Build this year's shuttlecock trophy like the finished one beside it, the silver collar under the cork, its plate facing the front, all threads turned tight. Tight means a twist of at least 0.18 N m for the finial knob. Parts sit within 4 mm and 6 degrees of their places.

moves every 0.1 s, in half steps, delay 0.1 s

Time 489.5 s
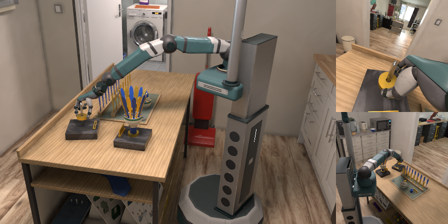C526 R394693627487591460405500530031t515514624i515576625m506545563e505602658

R501544501
R500534500500500503500
R500524500
R500512500
R501504501
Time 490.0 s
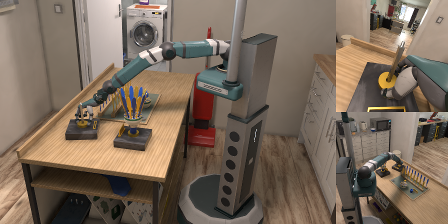C526 R394703627486590459405499530031t515514624i515576625m506545563e504612658

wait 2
Rt500510499i501489498
Rt500503500i500496500
Rt500499500i500501500
Rt500497500i500503500
Rt500495500i500505500
Rt500491500i500511500m500499505
Rt500495500i500508500m500498507
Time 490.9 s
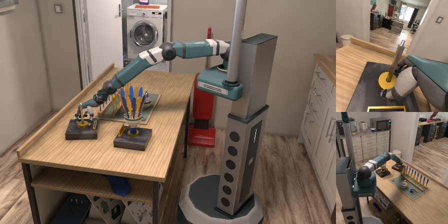C526 R394703627486590459405499530038t515510624i515580626m506545563e504612658

Rm500498508
R501498501m500500506
R504482507t500501500m500501504
R507464516500502500500m500501503
R512452527
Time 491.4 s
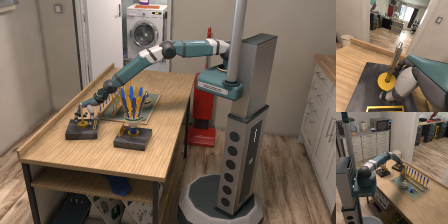C526 R395700628486590460405499531044t515506624i515587626m506543573e504610658

R521448536501502499500t500506500i500495500
R537448550506502497500t500512500i500489500
R554454562509500497500i500489500
R564458569511498497500t500510500i500489500
R567460572513496499500t500509500i500487500
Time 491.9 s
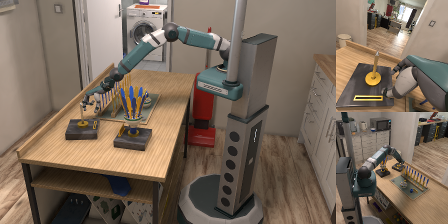C526 R404688641486592464405498532028t515517624i515577626m506544574e507589663

R565458571513496499500t500508500i500492500
R564456572514496497500t500508500i500493500
R562456576513496496500t501501499i501495499
R561460578513498496500t501505499i501490498m500500498
R559464579514496497500t500501500i500497500m499500500
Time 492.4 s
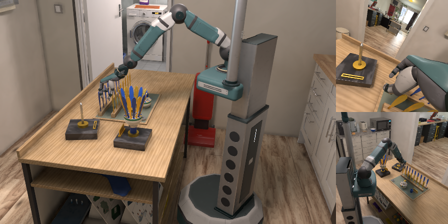C526 R421676660488596474404495529013t515526624i516564625m506544574e517567671

R558468580516496496500t500506499i500495499m500500499
R556476587517496495500t499501501i499504501m500500501
R553486590517496495500
R551498593517496495500
R548510593517496495500t500499500
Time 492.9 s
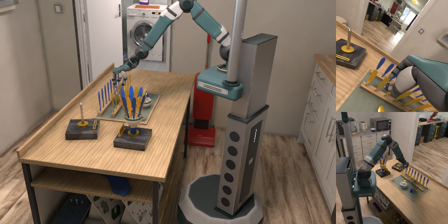C526 R437670683491599488403494525009t515529625i515563625m506544574e527554680

R545520596519496493500
R542528596519496493500
R539536593517496495500
R538540591517496495500
R536544593516498493500
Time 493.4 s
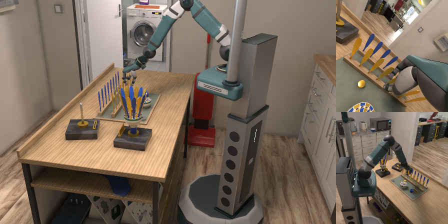C526 R448677707496600504402495520010t515529624i515564626m506544574e529554689

R536546593516498493500
R536544593516498493500
R535540591516498493500
R534540587514498495500
R532540580513498496500
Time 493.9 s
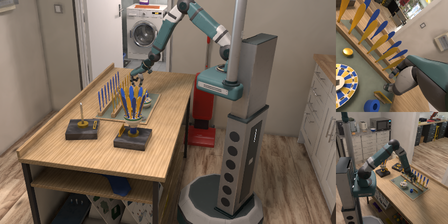C526 R458689731502598518402499518010t515529624i515564626m506544574e527560701

R524542557510498496500
R512540533
R505526514503500500500
R503510506
hold
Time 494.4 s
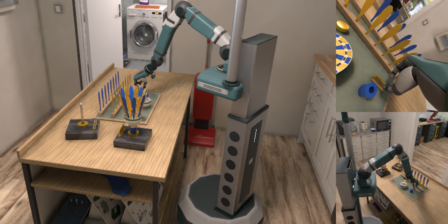C526 R462698741504597524402500517010t515529624i515564626m506544574e525567709

hold
R499514499
R499526499
R500528500
R500520500
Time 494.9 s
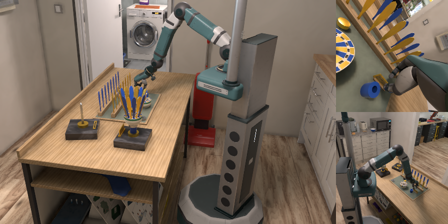C526 R462701741504597524402500517010t515529624i515564626m506544574e523570709

R500518500
R500516500
R500510500
hold
hold
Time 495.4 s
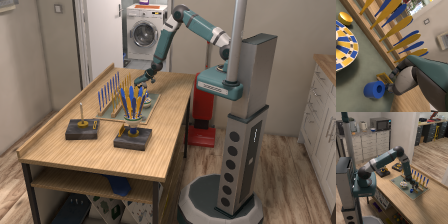C526 R462705742504597524402500517010t515529624i515564626m506544574e522573710

Rt501506500i501494500
R500500500
Rt500505500i501494500
Rt500505500i501494500
Rt499504500i500494500
Rt500505500i501494500
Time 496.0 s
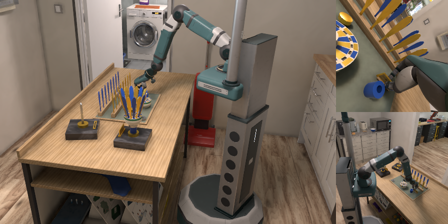C526 R462705742504597524402500517001t515535624i516557626m506544574e522573710

Rt500505500i500495499
Rt500502499
Rt501506498i501493498m500500498
Rt501509496i501492497m500500497
Ri501493497m500500497
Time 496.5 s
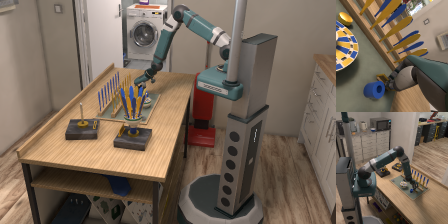C526 R462705742504597524402500517000t515536625i517552626m506544574e522573710

Rm500500497
Rm500500497
hold
Rm500500497
R500490500
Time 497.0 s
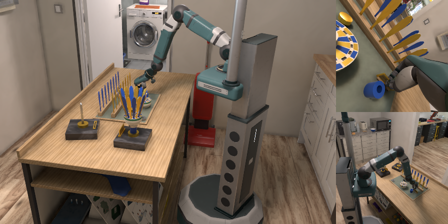C526 R462705742504597524402500517000t515538624i516553626m506544569e521573710

R500470500m500500497
R497458486497500500500
R491456462494498500500t501507498m500500497
R483464436493496501500
R478472416492494500500
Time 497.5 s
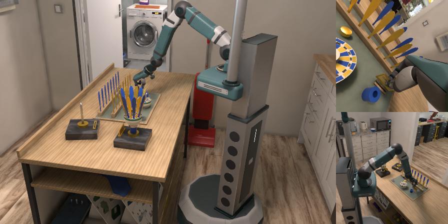C526 R461697736503598522401500516000t515538624i516553626m506544565e524567707

R473476403490492501500m500501498
R472476399489494503500
R471476398489494503500
R471472398489494503500
R472472396487494501500
